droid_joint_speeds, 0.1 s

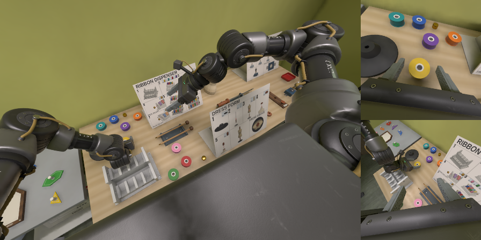R joints 93 56 -92 134 -45 -8 -79, 463 -153 344, 31 64 -71, 90 -44 0, 78. L joints 79 3 -144 97 -40 -68 4, 548 127 49, 78 0 -63, 0 -100 0, 78. Torso joints 854. Base. Camera 115 -31 738, 51 -25 -83, -44 -90 0

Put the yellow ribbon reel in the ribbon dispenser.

[0.01, 0.00, 0.00, -0.01, -0.01, 0.01, 0.01, 0.29, -0.05, -0.03, -0.11, -0.11, 0.22, 0.03, -0.11, 0.29, -0.004, 0.000, 0.000, 0.00]
